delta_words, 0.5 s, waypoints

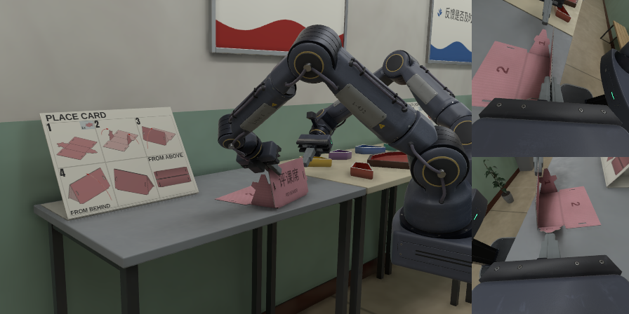R 231 281 1493, -42 56 -71, -84 5 54, 0. L 115 261 1266, 56 57 61, 81 -23 -53, 1. Camera 365, 0 17 98, 100 0 0

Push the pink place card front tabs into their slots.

R left 25 down 30 near 40 tipaway 0 L near 1 tipaway 0 close 1
